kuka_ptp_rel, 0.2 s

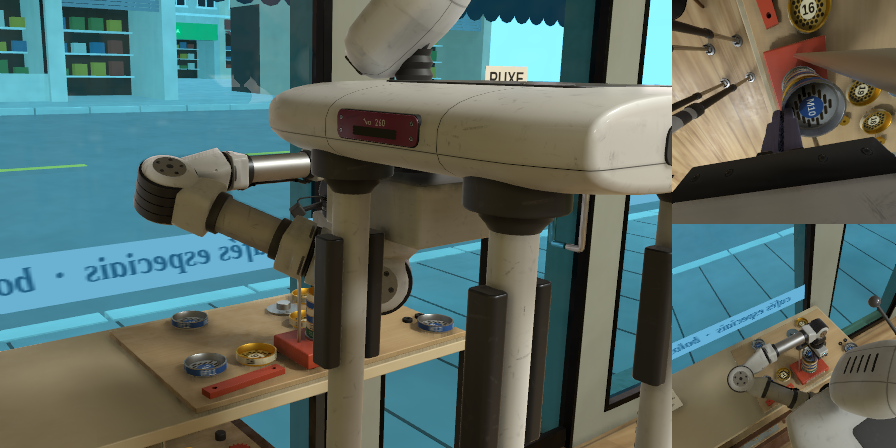R joints -52 108 68 139 62 90 0, 502 -115 187, -1 0 -100, 100 0 -1, 4. Torso joints 689. Base. Camera -591 682 583, 79 -57 -21, -58 -81 1

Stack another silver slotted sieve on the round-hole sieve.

PTP_REL {A1 0.36, A2 -0.30, A3 1.41, A4 0.51, A5 1.24, A6 -0.82, A7 -0.38}
GRIP(0.0)
